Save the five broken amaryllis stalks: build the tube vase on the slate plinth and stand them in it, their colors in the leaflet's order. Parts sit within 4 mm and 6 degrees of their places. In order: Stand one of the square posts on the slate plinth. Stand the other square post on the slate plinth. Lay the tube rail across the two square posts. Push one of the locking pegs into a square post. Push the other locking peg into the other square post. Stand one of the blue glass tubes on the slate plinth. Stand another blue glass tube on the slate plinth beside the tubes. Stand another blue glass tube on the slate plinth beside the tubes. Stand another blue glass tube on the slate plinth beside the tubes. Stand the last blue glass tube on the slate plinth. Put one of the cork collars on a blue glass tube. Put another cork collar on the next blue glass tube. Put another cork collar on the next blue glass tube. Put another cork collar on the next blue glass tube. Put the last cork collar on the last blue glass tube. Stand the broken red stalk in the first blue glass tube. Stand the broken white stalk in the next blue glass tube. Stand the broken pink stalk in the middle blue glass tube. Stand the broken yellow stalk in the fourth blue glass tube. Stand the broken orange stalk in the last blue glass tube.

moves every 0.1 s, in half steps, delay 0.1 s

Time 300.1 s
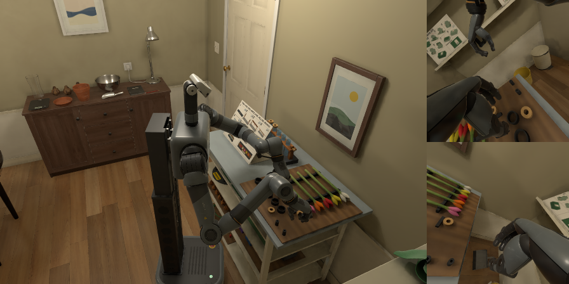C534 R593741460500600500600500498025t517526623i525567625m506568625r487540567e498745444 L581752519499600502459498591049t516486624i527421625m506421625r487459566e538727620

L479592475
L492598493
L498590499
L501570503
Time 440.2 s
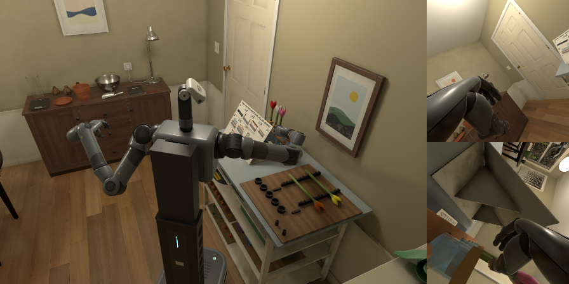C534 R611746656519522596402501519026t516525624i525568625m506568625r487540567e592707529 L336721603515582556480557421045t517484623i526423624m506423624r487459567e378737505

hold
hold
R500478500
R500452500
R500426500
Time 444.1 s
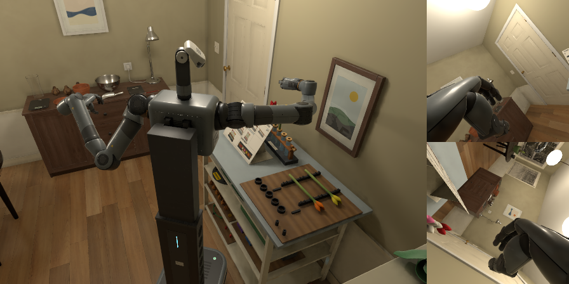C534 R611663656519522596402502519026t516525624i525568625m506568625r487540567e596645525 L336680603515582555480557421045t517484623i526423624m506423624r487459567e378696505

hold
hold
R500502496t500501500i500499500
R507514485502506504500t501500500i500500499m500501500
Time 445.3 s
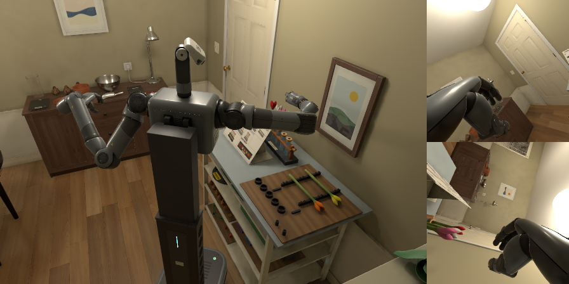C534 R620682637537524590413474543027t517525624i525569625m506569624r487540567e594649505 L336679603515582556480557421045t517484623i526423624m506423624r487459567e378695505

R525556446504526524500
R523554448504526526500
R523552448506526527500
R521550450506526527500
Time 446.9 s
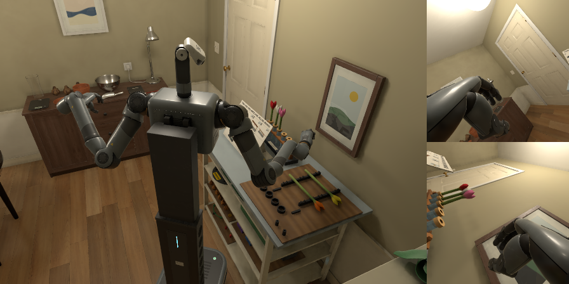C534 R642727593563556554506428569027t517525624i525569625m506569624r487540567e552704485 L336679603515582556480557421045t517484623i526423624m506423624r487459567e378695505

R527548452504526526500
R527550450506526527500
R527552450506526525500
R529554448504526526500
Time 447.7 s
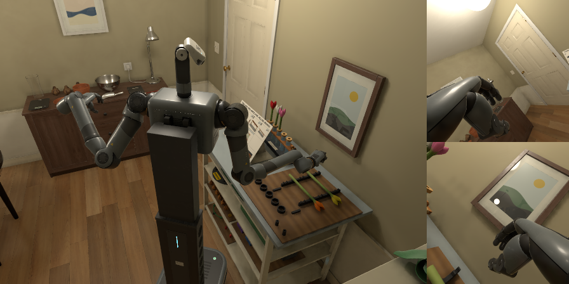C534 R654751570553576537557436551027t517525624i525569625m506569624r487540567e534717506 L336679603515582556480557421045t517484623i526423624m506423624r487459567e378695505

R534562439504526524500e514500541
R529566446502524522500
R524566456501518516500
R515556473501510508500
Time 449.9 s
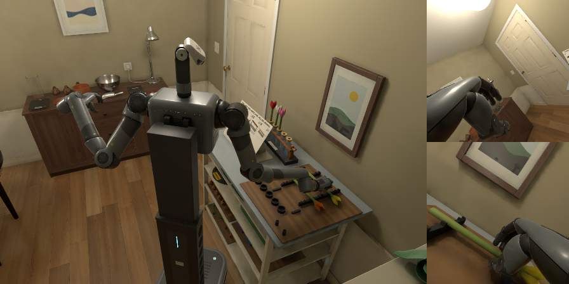C534 R661782553542586530580449533027t517525624i525569625m506569624r487540567e545714509 L336679603515582556480557421045t517484623i526423624m506423624r487459567e378695505

Rt500506500i499494500m500495500
hold
Rt500506500i499494500
Rt500505500i499494500m500495500
Rt500505500i499494500m500495500
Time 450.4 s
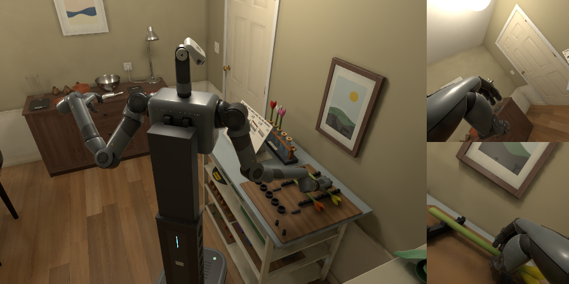C534 R661782553542586530580449533017t517530624i525563625m506564624r487540567e545714509 L336679603515582556480557421045t517484623i526423624m506423624r487459567e378695505

Rt500505499i500499499m500495500
Rt500502500i500500499m500495500
Rt501506498i500494498m500498499
Rt501511496i499490498m500496497r500500497
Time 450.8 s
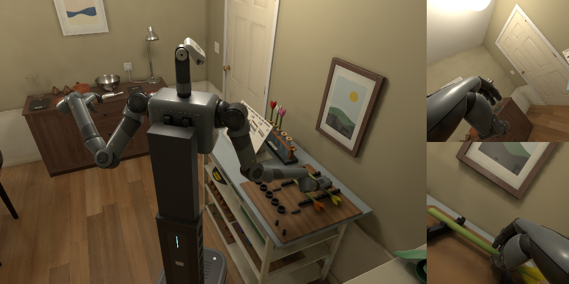C534 R661782553542586530580449533011t517533624i525561625m506560625r487540567e545714509 L336679603515582556480557421045t517484623i526423624m506423624r487459567e378695505

Rt502516494i499489497m500494496
Rr500500497
Rr500500497
Rr500500497
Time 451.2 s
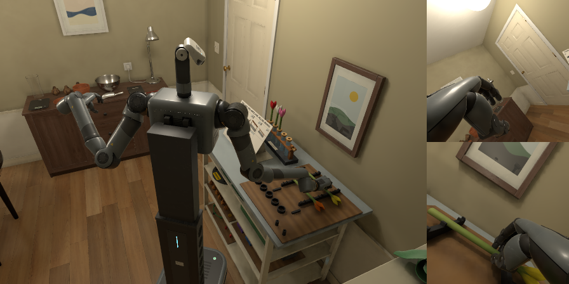C534 R661782553542586530580449533007t517535623i525559625m506560624r487540564e545714509 L336679603515582556480557421045t517484623i526423624m506423624r487459567e378695505

Rr500500497
Rr500500497
R500488502
R500464502r500501497
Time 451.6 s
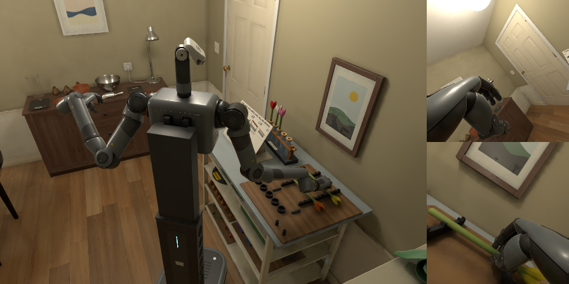C534 R661782553542586530580449533007t517535623i525559625m506560624r487540560e545714509 L336679603515582556480557421045t517484623i526423624m506423624r487459567e378695505

R502436504
R502414500
R500398500m500494498r500501499
R500390498e473506532
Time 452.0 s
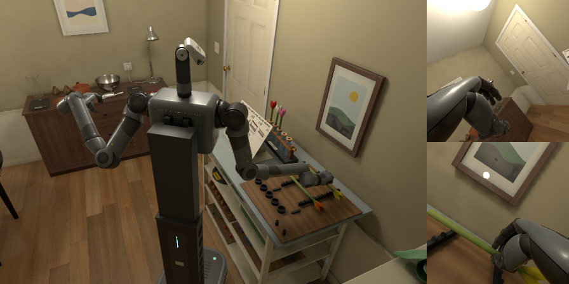C534 R661770553542586530580450533007t517536623i525559625m506559624r487541557e538717514 L337679603515582556480557421045t517484623i526423624m506423624r487459567e378695505

R500388500
R502388500
R502388502
R502388502
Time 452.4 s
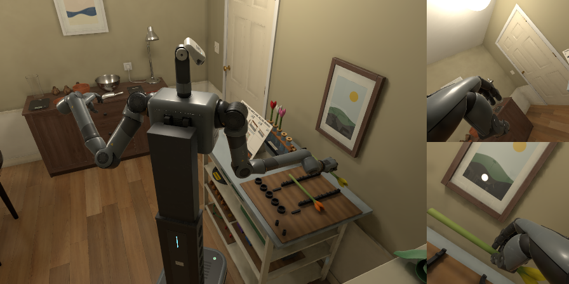C534 R660746553542586529580450533006t517536623i525559625m506559624r487542557e534718519 L336679603515582556480557421045t517484623i526423624m506423624r487459567e378695505

R500386500e517498514
R500386500
R501388508498498498500
R504390516496496496500
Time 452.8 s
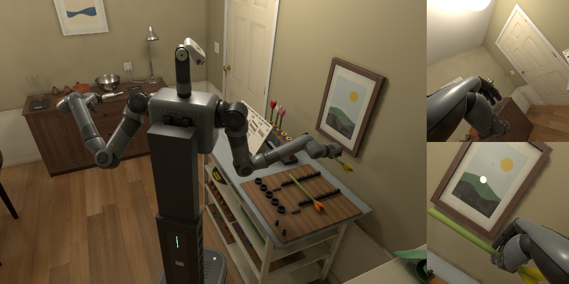C534 R660722553542586530580449533006t517536623i525559625m506559624r487542557e537717522 L336679603515582556480557421045t517484623i526423624m506423624r487459567e378695505

R507404537493494487500
R508428561490488477500
R511456577487484471500
R510482583487484469500
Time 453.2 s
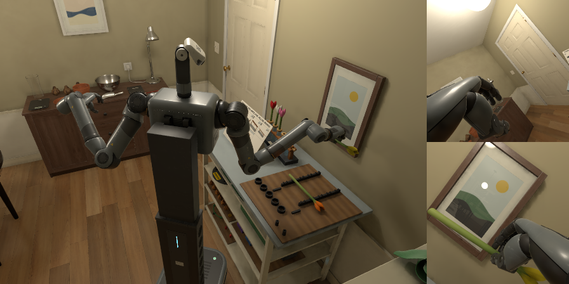C534 R662701560549583528573444539006t517536623i525559625m506559624r487542557e544715523 L336679603515582556480557421045t517484623i526423624m506423624r487459567e378695505

R508498585487484469500e499498516
R504504585487482469500e499498514
R498504584487482467500
R494504584487482467500
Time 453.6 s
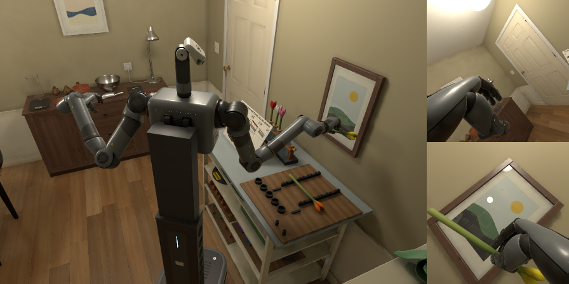C534 R664699578563573526553434554006t517536623i525559625m506559624r487542557e545714527 L336679603515582556480557421045t517484623i526423624m506423624r487459567e378695505

R488502583487482469500
R482502581485480468500
R478504580485480468500
R474506580487480471500
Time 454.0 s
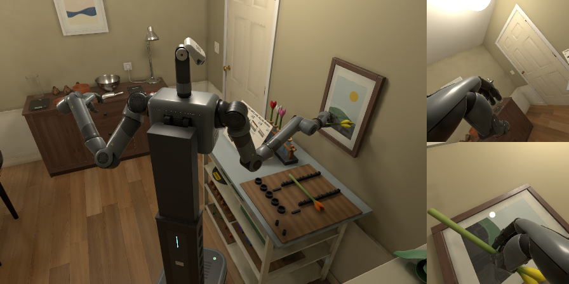C534 R662699597576559528528431567006t517536623i525559625m506559624r487542557e546714527 L336679603515582556480557421045t517484623i526423624m506423624r487459567e378695505

R471504578487480471500t501513496m500494497r500501500
R467504573487480471500
R463504571487480471500
R459504569485478470500
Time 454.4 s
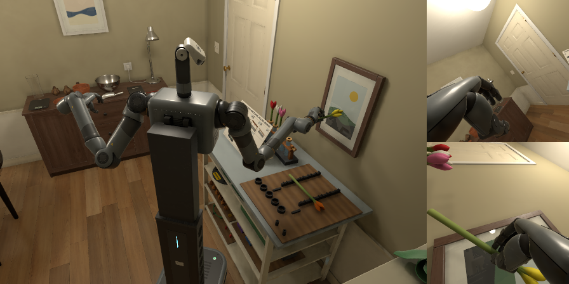C534 R657699614583544534503436576007t516535623i525558625m506559624r486543557e549713525 L336679603515582556480557421045t517484623i526423624m506423624r487459567e378695505

R458502566485478470500
R456502564484478472500
R454504560484478472500
R453502554484476472500
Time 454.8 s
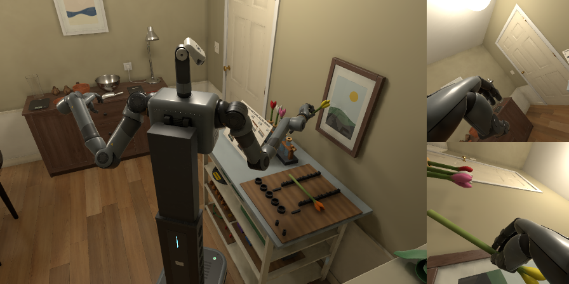C534 R647699629585530543477447582007t516535623i524558625m506559624r486543557e555711523 L336679603515582556480557421045t517484623i526423624m506423624r487459567e378695505

R451502550484476474500
R452502544484476474500
R450502538484474474500
R451502534484474476500
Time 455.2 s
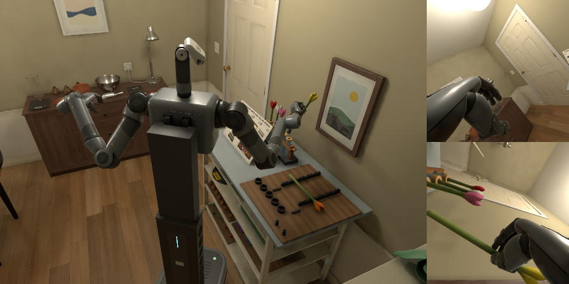C534 R637699641582518554454464581007t516535623i524558625m506559624r486543557e563706520 L336679603515582556480557421045t517484623i526423624m506423624r487459567e378695505

R451500528484474476500
R450500523482474476500
R452504522482474478500
R456510520484476480500
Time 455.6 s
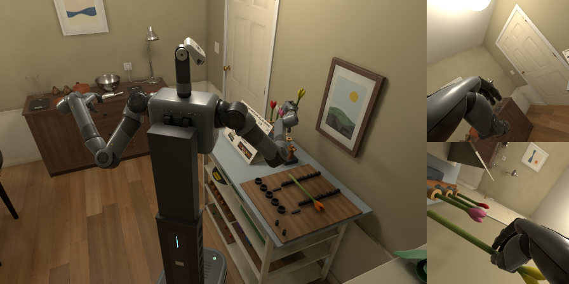C534 R625699648573511567435485574007t516535623i524558625m506559624r486543557e574697515 L336679603515582556480557421045t517484623i526423624m506423624r487459567e378695505

R466520515487482485500
R481532508493490491500
R492530503
R498514502500498500500
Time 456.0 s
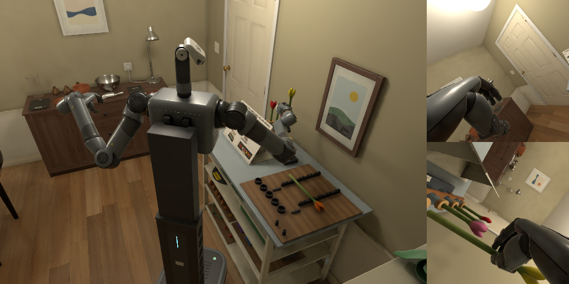C534 R618704651565510575425499566007t516535623i524558625m506559624r486543557e580690515 L336679603515582556480557421045t517484623i526423624m506423624r487459567e378695505

hold
hold
hold
hold
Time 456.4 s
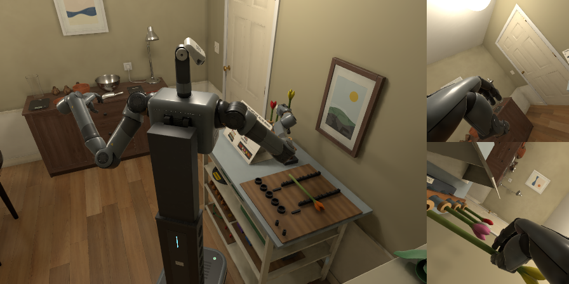C534 R618706652565510576424499565007t516535623i524558625m506559624r486543557e580691515 L336679603515582556480557421045t517484623i526423624m506423624r487459567e378695505

R500500500
Rt503514495
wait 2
R500510498502500502500
R498518498501500506500
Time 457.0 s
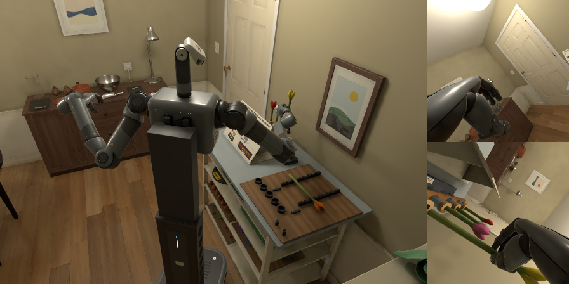C534 R618706652565510576424499565006t517535623i524558625m506559624r486543557e580691515 L336679603515582556480557421045t517484623i526423624m506423624r487459567e378695505

R500518502
R502512504
R502508504
R500508504
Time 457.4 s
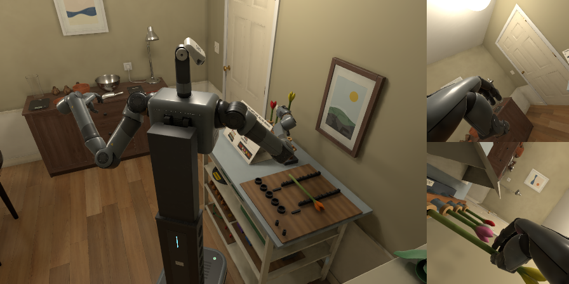C534 R618709652564511576424497565006t517535623i524558625m506559624r486543557e579692516 L336679603515582556480557421045t517484623i526423624m506423624r487459567e378695505

R500512502
R500514500
R502518498
R502518498
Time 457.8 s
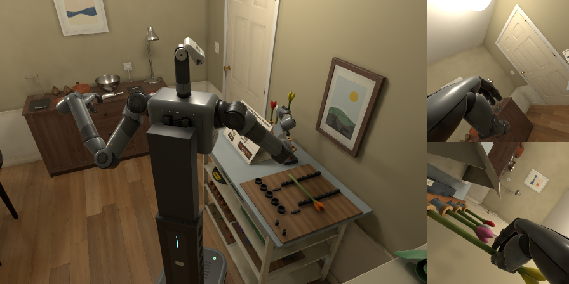C534 R617710652564511576424497565001t517539622i524555624m506557623r486543557e578693517 L336679603515582556480558421045t517484623i526423624m506423624r487459567e378695505

R502506502t501507498m500499500
hold
Rt499492503i500503501m500505503r500497510
Rt500498501i500500501m500502501r500497509
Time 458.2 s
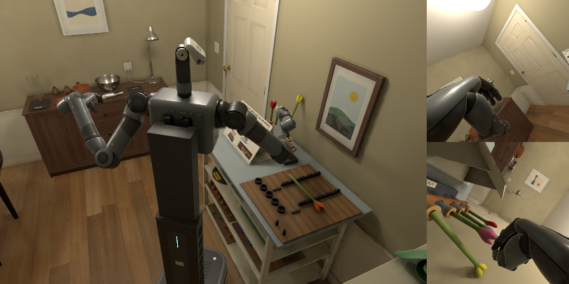C534 R618712652565511576424497565000t517544621i524554623m506554622r486543557e578693517 L337679603515582556480557421045t517484623i526423624m506423624r487459567e378695505

Rt500494502i500502501m500502502r500498508
Rt500501500i500499500m500499500
Rt500497501i500502500m500500501
R500512500t500501500i500499500
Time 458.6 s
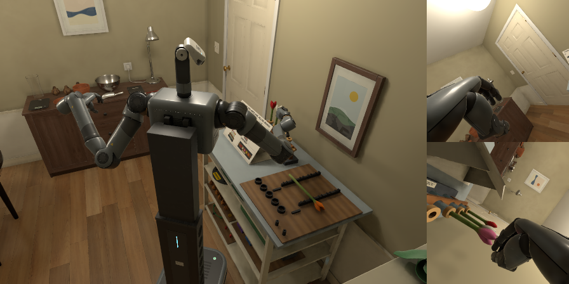C534 R618712652565511576424497565000t517539623i524555624m506556624r487540566e578693517 L336679603515582556480557421045t517484623i526423624m506423624r487459567e378695505

R498518498t500498501i500501501
R498512500i500501500
Ri500501500
R500500500
